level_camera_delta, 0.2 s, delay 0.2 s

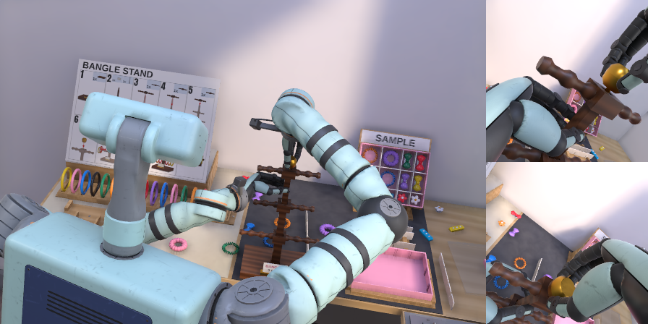R 174 736 1182, -1 100 -1, 37 1 93, 21, tips 12 23 104, 18 56 105, 3 56 105. L 172 810 1183, 99 11 3, 3 1 -100, 7, tips 13 -29 104, 17 -48 105, 1 -48 105. Base. Camera 1801, 5 53 84, 100 -9 0

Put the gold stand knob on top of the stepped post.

R501500503499607499485t503515496i499490497m500495498 L500501500500500500493t503463478i499526485m503515492 B500500500
